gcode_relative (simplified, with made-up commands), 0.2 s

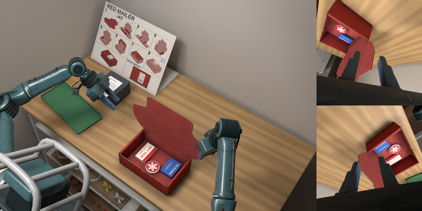R 561 -205 1022, 5 27 -96, -90 43 7, 36. L 557 224 980, 24 -60 -76, 89 46 -8, 36. Base. Camera -123 -514 2141, 51 39 -76, 62 -78 1

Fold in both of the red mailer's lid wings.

T1 G91 G1 X20.8 Y14.5 Z0.5 A1.3 B-1.7 C7.7 S36.2
T2 G91 G1 X19.7 Y-11.2 Z-1.4 A-2.4 B-3.1 C-7.3 S35.6
